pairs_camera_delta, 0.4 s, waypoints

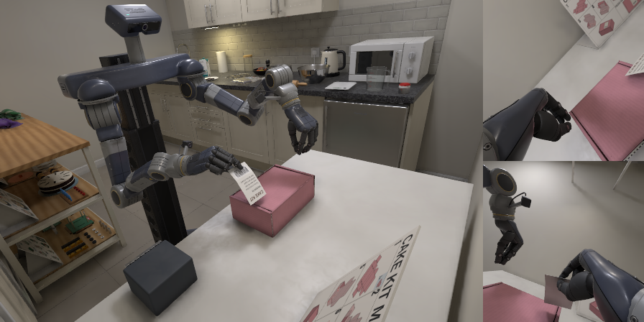R -12 22 769, 91 40 9, 34 -60 -73, 0, tips 15 42 123, 16 55 125, 7 44 68, -10 42 60, -21 41 54. L 185 -37 870, 6 87 49, -59 -36 72, 1, tips 15 -37 125, 21 -52 126, 4 -53 125, -13 -51 122, -28 -54 109. Base. Camera 546, -11 -89 -45

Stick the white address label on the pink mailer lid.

R: position x=+64 y=-30 z=+38 rotation rx=+0.0 ry=+0.1 rz=+0.0 grip=+1 thumb thumb_x=+0 thumb_y=+1 thumb_z=+0 index index_x=+0 index_y=-1 index_z=+0 middle middle_x=+0 middle_y=+0 middle_z=+0 ring ring_x=+0 ring_y=+0 ring_z=+0 little little_x=+0 little_y=+0 little_z=+0 | L: position x=+5 y=+18 z=-35 rotation rx=+1.5 ry=-3.7 rz=-1.2 grip=-1 thumb thumb_x=+1 thumb_y=-17 thumb_z=-5 index index_x=-1 index_y=+8 index_z=-3 middle middle_x=+0 middle_y=+6 middle_z=-2 ring ring_x=+0 ring_y=+0 ring_z=+0 little little_x=+0 little_y=+1 little_z=+0 | base forward=+0 left=+0 turn_left=+0.0
